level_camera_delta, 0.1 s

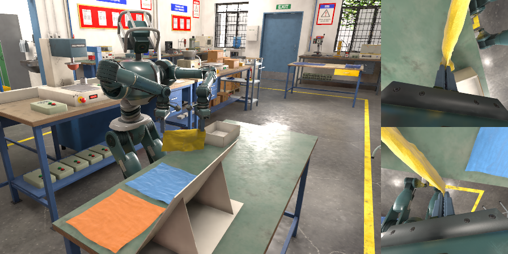R -140 473 1279, -3 100 2, -18 2 -98, 2. L 68 490 1351, 0 100 0, -33 0 94, 2. Base. Camera 621, 0 33 94, 100 -1 0

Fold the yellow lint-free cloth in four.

R503494481499489499501 L491487515500481500501
